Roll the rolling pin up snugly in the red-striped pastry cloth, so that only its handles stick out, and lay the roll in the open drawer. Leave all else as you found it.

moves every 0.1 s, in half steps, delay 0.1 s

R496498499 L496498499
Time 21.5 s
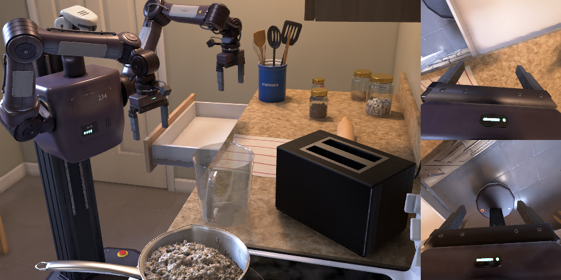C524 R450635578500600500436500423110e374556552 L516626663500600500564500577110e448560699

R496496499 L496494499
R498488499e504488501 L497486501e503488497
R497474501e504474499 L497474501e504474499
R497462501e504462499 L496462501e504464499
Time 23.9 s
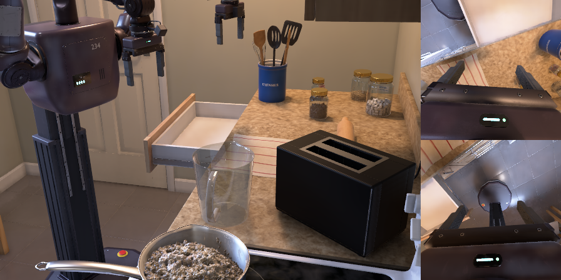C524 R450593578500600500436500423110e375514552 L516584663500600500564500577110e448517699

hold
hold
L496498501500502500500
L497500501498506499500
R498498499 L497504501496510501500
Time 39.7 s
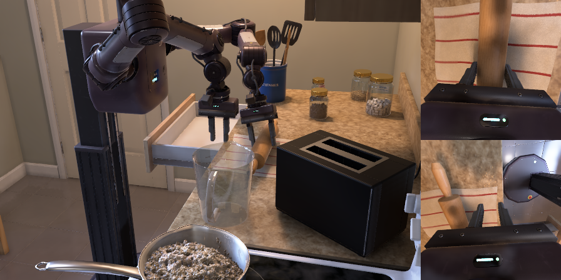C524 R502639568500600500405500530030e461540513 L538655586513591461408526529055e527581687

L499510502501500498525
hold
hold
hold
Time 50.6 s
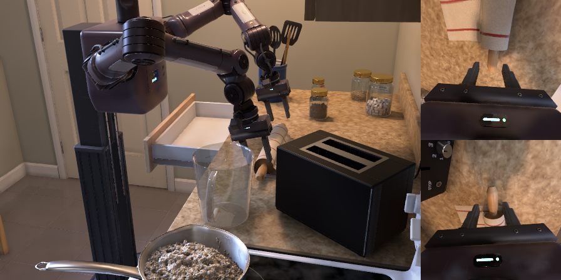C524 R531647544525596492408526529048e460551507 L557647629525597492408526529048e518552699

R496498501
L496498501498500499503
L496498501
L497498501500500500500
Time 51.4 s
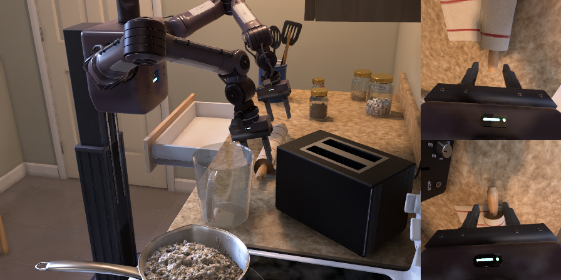C524 R530647544525597493408526529048e460551507 L557647629525597492408526529051e517552700

R503534497496500488493e505538485 L501534496496500488490
R508540494495502483500e506550483 L506542494495500483500
R513536492493502478486e501548484 L513538494495500479493e512542508
R518524491491500471500 L517526493490500473500
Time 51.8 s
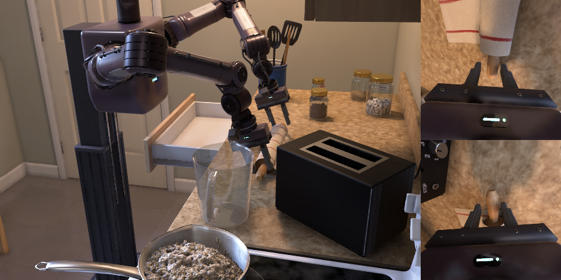C524 R533655543536592488412538528034e460559503 L559655628536593489412538528034e519557700

R522510493490500467497 L523512493488500466497
R528500493489500464500e492532487 L528500493489500464500
R530498491490500467500e490538486 L529498489490500467500e502528511
R531498490491500470500e493530489 L531498490490500469500e500540517
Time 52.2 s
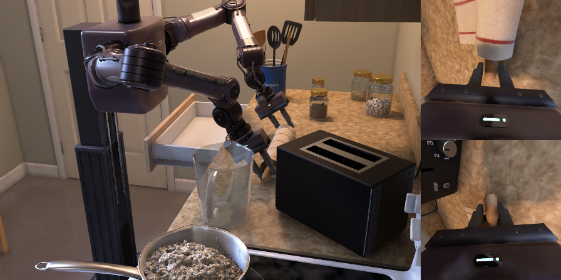C524 R539657541558580482424561524031e458566500 L565657626558580482424561524031e520563704

R526498492492500474469 L527498490490500473469e499544521
R514496496495500483500 L516496497495500483500
hold
hold
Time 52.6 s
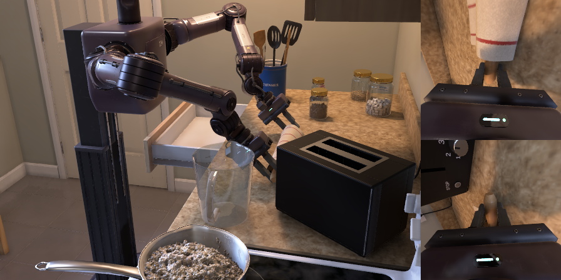C524 R543657540567571479432570522023e457569499 L570657625567571479432571522024e519568707

R493496502 L493496502
R476496513 L476496513
R455496525 L455498525
R440496532 L440498532
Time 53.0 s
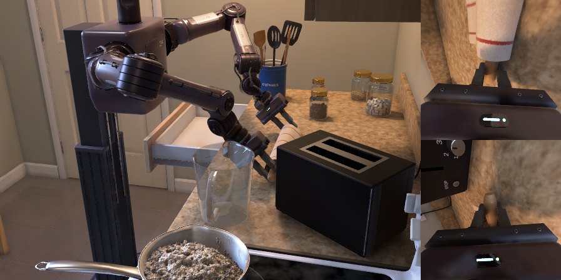C524 R538657542567571479432570522023e456569499 L565657627567571479432570522024e518569710

R434498537 L434496537e473524548
R434498538 L434498538
R434498537 L434500538
R434498537 L434500537e462524548
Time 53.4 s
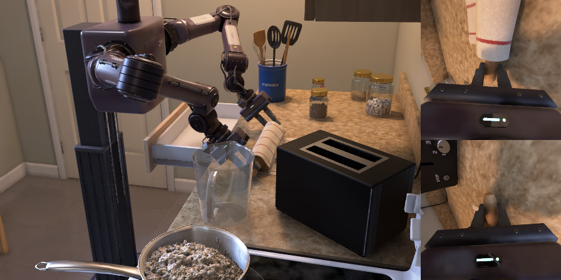C524 R524657550567571479432570522023e458570499 L551657635567571479433571521024e511572720

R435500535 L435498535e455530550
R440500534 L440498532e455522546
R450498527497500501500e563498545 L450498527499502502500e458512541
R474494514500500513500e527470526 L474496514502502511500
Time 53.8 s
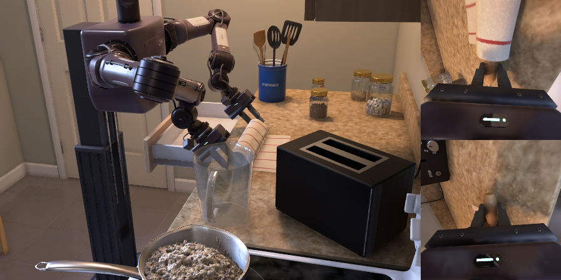C524 R511657557567571479432570523023e469571506 L538657642567571479432570522024e502577731

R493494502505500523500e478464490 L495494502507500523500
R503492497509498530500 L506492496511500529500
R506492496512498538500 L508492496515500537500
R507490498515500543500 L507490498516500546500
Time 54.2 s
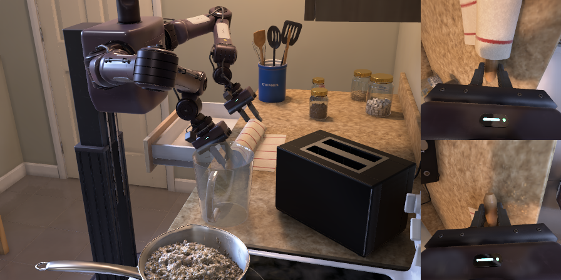C524 R512656557549586483418552526023e463565503 L538656642550585483419553526027e508572724

R509490499516500546500 L509492499517498548500e537460449
R511492498517500548500 L511492498517498548500
R514496496517500548500e519486517 L514494496517500548500e539470437
R515498494515502548500e536474531 L513496494515500550500e536464428
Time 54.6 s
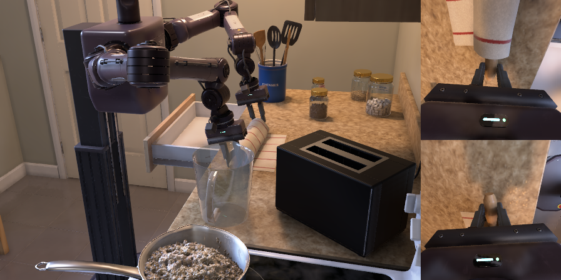C524 R514655557515599495406515529023e463563504 L541655642515599495406516530024e515565713

R515496494515502548500e546474544 L513498494515498548500e536460415
R514496496513502547500e556478553 L514498496515500548500e535464400
R515500494513502547500e566486567 L517498495515500548500e535478385
R517504493513500547500e575494583 L517502495517500548500e531492367
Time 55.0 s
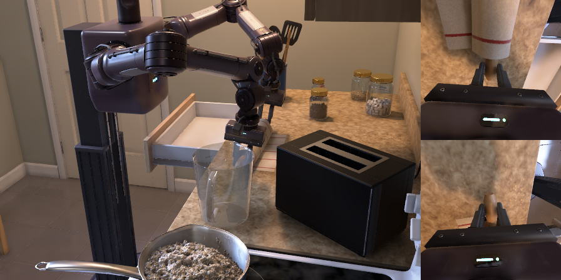C524 R518655555478597507407477529023e474558515 L545655640478597506407477530024e522558693

R513508494512500544500e577506595 L512508496516500546500e523502354
R510510497510500539500e571512601 L510508497514498539500e511512353
R504506499505502521500e543512570 L505510498507500522500e504518404
R502502501500502506500 L502510501
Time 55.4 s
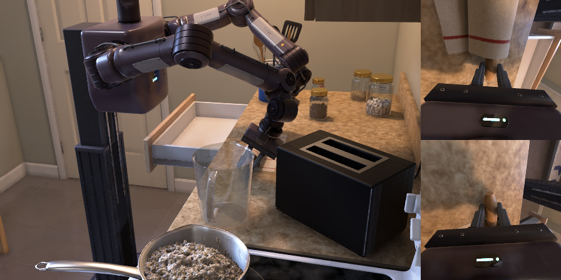C524 R521657554452586515417450526023e487559532 L548655639452586515418450526024e525558667

hold
hold
hold
hold
hold
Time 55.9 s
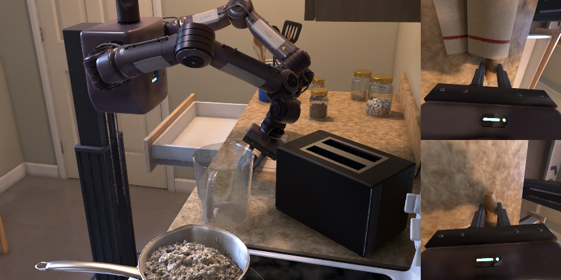C524 R521657554452586515418449526023e488559533 L548655639452586516418449526024e524559666

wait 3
R499500502500500500500 L499498502500500500500
hold
L497502501
hold
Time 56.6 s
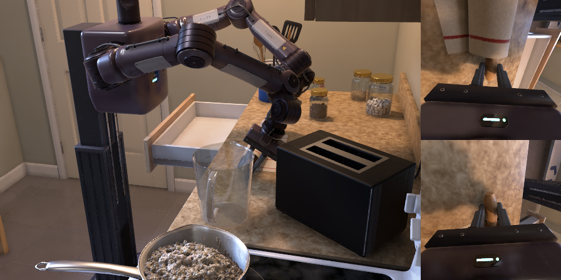C524 R521657554451586515418449526023e488559533 L548655639451586516418449526024e524558665

hold
L496496501
hold
hold
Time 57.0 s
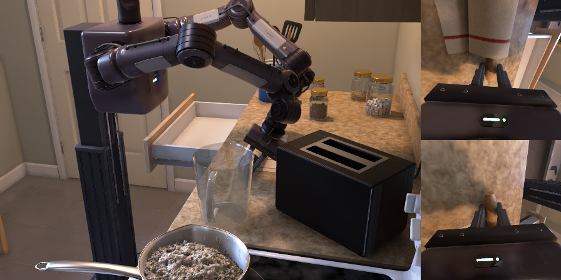C524 R521657554452586515418450526023e487559532 L548655639452586516418449526024e524558666

hold
R496498501500500500514 L496500501500500500514
R497498501500500500507 L496500501500500500507
hold
hold
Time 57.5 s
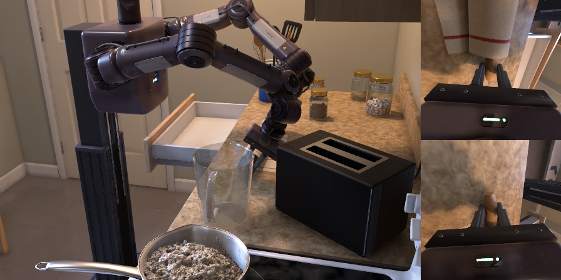C524 R521657554452586515418449526023e487559533 L548655639452586516418449526025e524558666

hold
hold
hold
R510500497 L509508499499500497500
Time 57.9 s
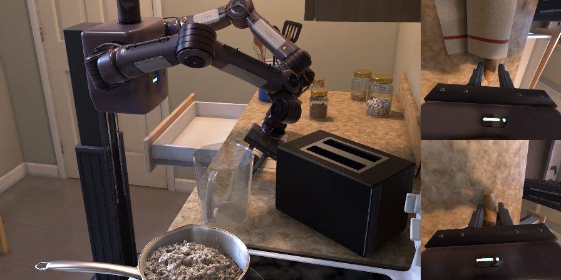C524 R521657555452586515418449526030e488559533 L548655639452586516418449526031e524558665

R526500492499502497500 L523518493
R540500488496502488500 L536516489497500490500
R548502485495500479500 L545510486493500478500
R548502483491500470500 L549504487490500467500
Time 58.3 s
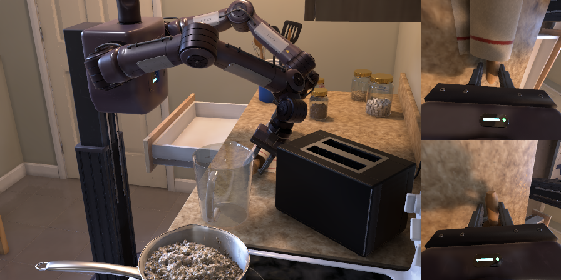C524 R530657552459590513414457527030e489559535 L556658637459590513414457527031e525561664

R548500485488500462500 L549500487487500459500
R548498485485500457500 L550500484486500455500
R550500485485500452500e473498455 L550498484484500454500e499506565
R553498482487500453500e473510455 L553498482484500454500e499514563
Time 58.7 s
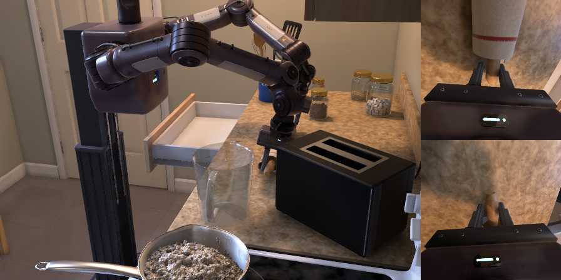C524 R542657548493600502405493530030e482557525 L569659633494600502405493530031e525558679

R553498482486500455500e477510462 L552498484486500455500
R550498484488500456500 L548498483487500457500
R545498486488500460500 L543496485487500459500
R529496491492500474500 L526496492490500473500
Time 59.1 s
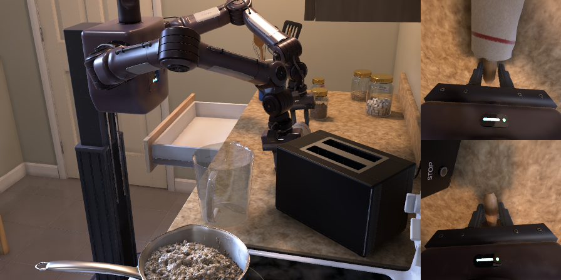C524 R553657544523597493408524529030e477558518 L579658629524597492408525529031e523559690

L510496497
R500498500499500497500
hold
hold
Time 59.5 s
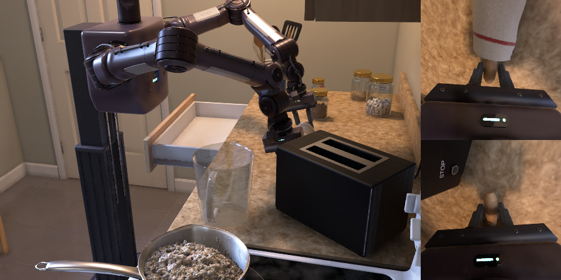C524 R554657544525596492408527529030e477558517 L580658629525596491408527529031e523559691

hold
R496498501
R494500500
R496500499
hold
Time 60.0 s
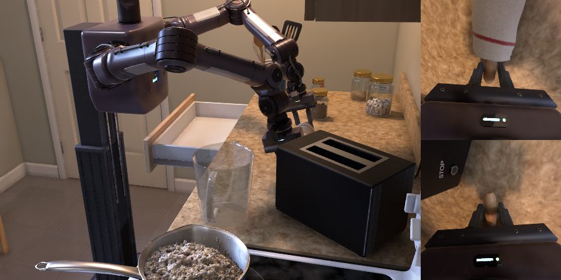C524 R553657544525596492408527529030e476558517 L580658629525596491408527529031e523559691

hold
R490476503500500500511 L492480504501500498509
R486452504500500500517 L488458504501500498515
R483430505 L486440504
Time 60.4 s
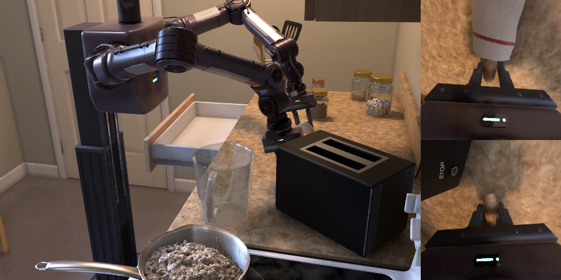C524 R553654544525596492408526529030e475555516 L580656629526596492408527529031e522557692

R480420504500500500523 L485434499499500502526
R465418498501500504500 L484438478502500505500
R443426495503500510510 L483452452504498508528
R423432490504500514500 L477476424504500512500
